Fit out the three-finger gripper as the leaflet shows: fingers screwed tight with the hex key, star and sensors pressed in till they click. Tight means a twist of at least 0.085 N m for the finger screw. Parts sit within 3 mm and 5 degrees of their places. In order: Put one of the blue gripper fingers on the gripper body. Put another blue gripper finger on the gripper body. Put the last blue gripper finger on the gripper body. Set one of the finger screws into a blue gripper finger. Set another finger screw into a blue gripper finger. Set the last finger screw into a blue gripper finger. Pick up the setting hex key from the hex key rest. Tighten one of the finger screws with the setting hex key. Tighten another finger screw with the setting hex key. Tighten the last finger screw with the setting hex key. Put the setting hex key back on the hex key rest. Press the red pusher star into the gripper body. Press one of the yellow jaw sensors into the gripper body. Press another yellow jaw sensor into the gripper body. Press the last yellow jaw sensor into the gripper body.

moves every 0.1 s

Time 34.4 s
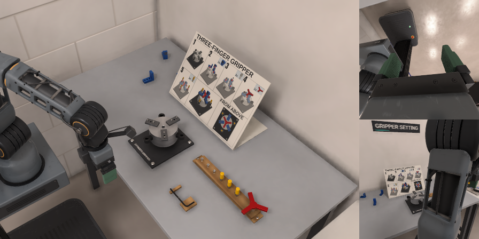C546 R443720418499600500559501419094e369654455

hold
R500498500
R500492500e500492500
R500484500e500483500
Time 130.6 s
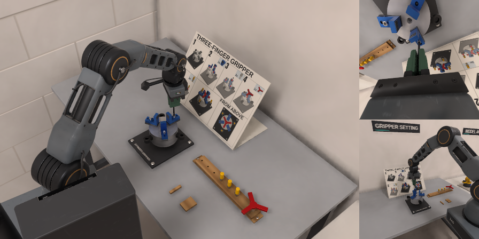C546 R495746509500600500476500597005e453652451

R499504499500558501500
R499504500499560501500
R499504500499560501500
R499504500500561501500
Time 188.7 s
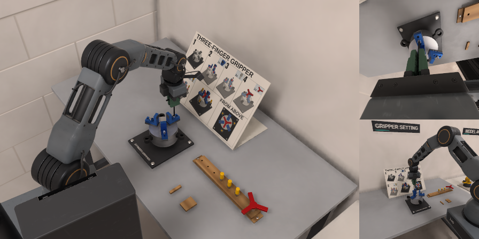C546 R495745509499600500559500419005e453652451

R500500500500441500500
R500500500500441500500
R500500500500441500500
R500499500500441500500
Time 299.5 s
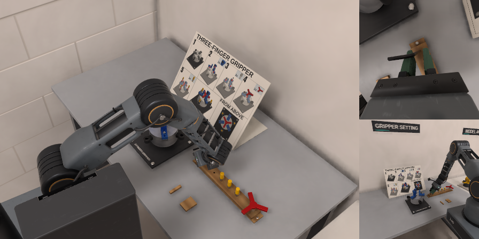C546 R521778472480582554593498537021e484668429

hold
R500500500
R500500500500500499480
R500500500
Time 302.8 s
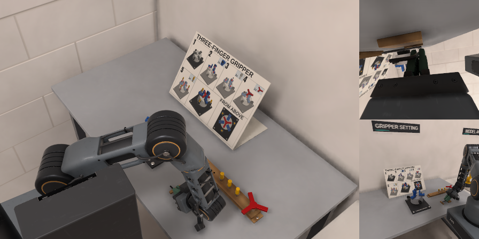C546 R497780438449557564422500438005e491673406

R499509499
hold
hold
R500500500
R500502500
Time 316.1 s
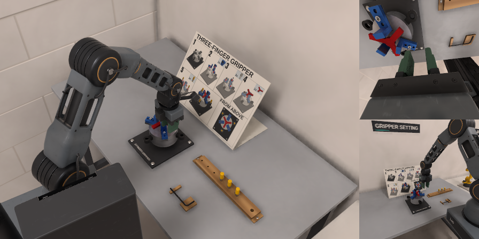C546 R494750482499600500561500420029e449642437

R546519469
R547519468
R546519468
R546519469
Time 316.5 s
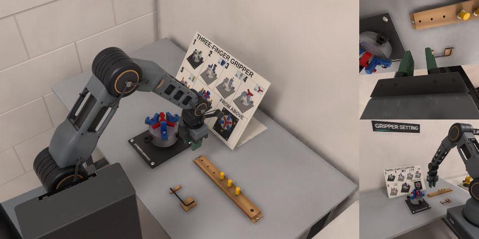C546 R514757468499600500561501420029e462647435

R546519470500500499500
R546519470
R544519470
R537519475500501499500
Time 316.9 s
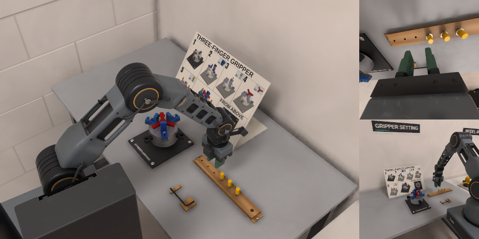C546 R531764456499600500561501420029e475656431

R523520484
R511517492
R504509498
hold
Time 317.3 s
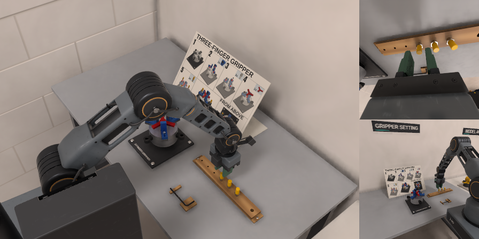C546 R537771452500600501560500420029e480662429

hold
R500508500
R500516500
R500519501499500500500
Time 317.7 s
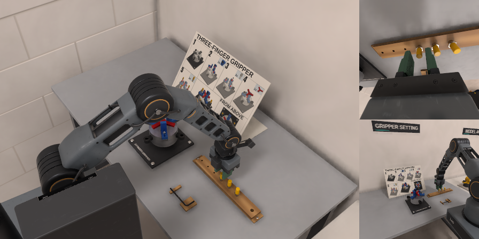C546 R537775452500600500560500420029e482664430

R500516501
R500509501
R500503500
hold
R500500500500500500471
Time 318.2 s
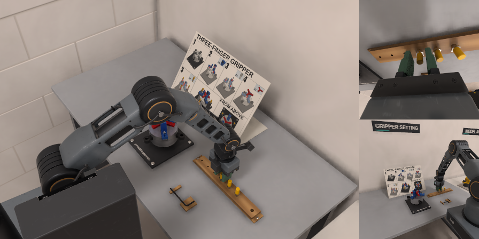C546 R537779452500600500560499420029e483667431

R500500500
hold
hold
hold
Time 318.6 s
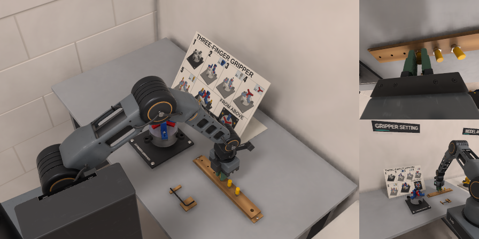C546 R537779452500600500560499420013e483667431

hold
hold
hold
R500487500
R499474500
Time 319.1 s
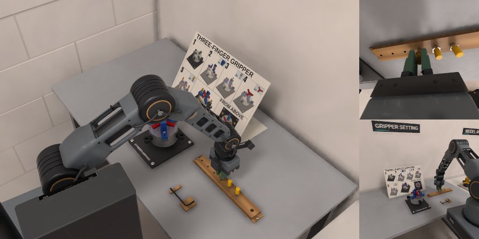C546 R537777452500600500560499420013e482666430

R496461504500499500500
R492455511500497501500
R481461524500490501500
R470473537500483500500
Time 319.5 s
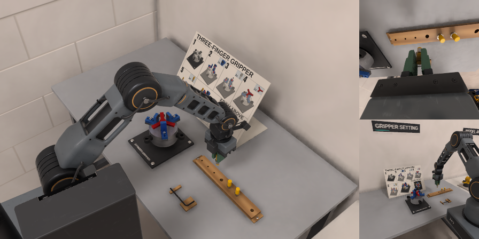C546 R533760457500600500565500424013e474656430

R464481544500480500500
R463484545500480500500
R464486545500480500500
R463487545500480500500
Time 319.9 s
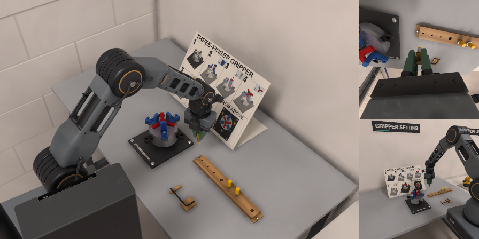C546 R516751479501600499587499451013e464650437

R463487546500480501500
R463486545500480501500
R464486545500480500500
R464486546501481500500
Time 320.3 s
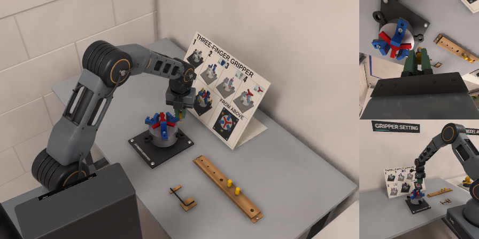C546 R500745499501600499598499479013e455649445

R463487546501481501500
R464490545500480500500
R467501540500481500500
R472515534500484500500
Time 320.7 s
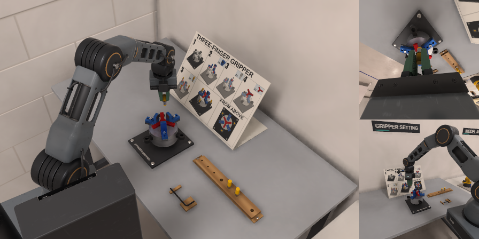C546 R485744518501600499600499507013e448651453

R483531521501491500500
R493541509
R499537502
R500527500
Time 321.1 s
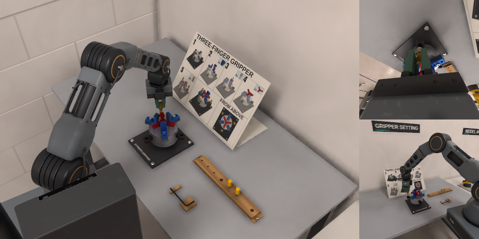C546 R482758522501600500599499512013e449659460

R500514499500500500500
hold
hold
R500500500
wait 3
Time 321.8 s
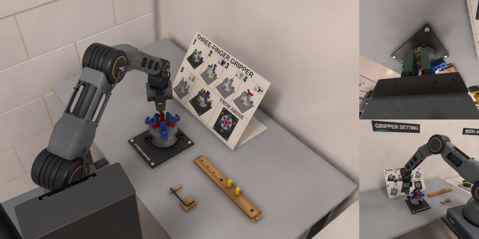C546 R482761522501600500599499512013e450661462

R501502499
R501504499
R501505499
R500505499
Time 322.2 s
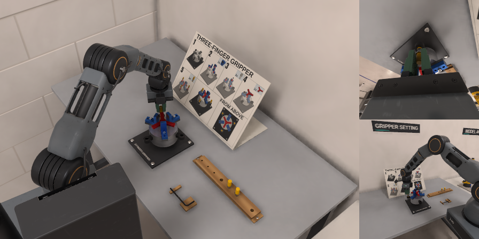C546 R482763522501600500599499512013e450662462

R500505499
R499506499
R499505499
R500505500
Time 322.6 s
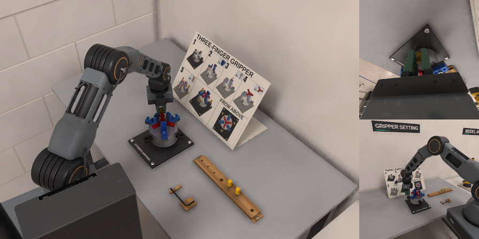C546 R482765522501600500599499512013e450663463

R500506500
R500506500
R500506500
R500505500
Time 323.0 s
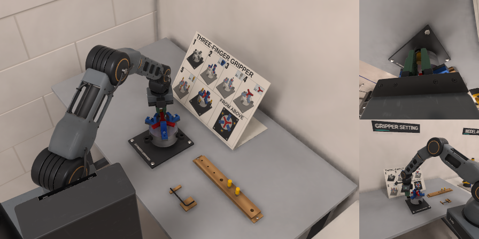C546 R482767522501600500599499512013e451664463

R500505500
R500508500
R500510500
R499512500
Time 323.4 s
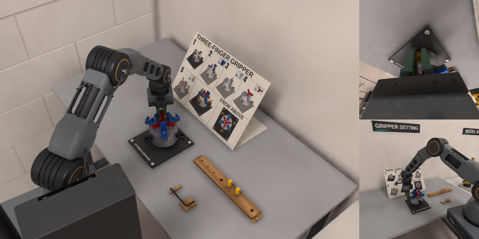C546 R482768522501600500599499512013e451665464

R499514500
R500501501
R500500500
hold
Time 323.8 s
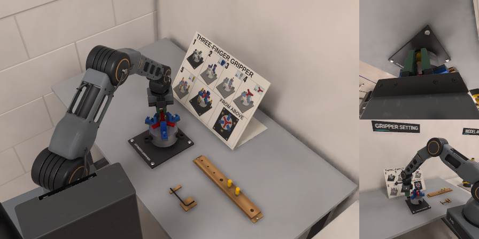C546 R482768522501600500599499512013e451665463

hold
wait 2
R499499500
R499497500
hold
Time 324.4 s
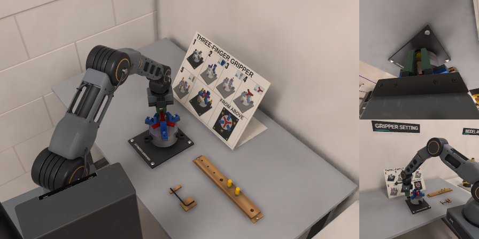C546 R482768522500600500599500512013e451665464

hold
hold
R500499500
hold
hold
hold
R500500500
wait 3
R500500500500500500514
hold
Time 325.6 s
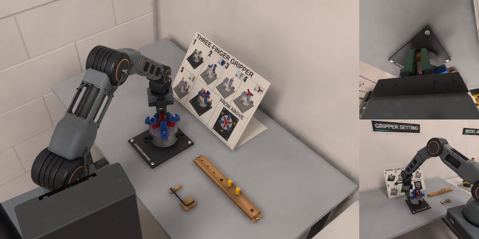C546 R482768522500600500599500512013e451665464

hold
hold
hold
hold
